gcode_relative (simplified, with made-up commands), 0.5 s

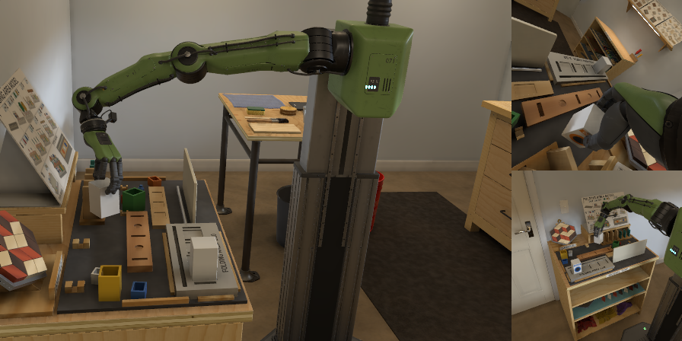R 157 -718 140, 10 -13 -99, 80 60 0, 51, tips 17 13 124, 21 79 125, 4 79 125, -10 41 66. Base. Camera 1542 -602 701, -92 18 -34, 17 98 8

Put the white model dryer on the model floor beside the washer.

G91 G1 X-0.1 Y0.3 Z49.0 A0.0 B0.0 C0.0 S36.9
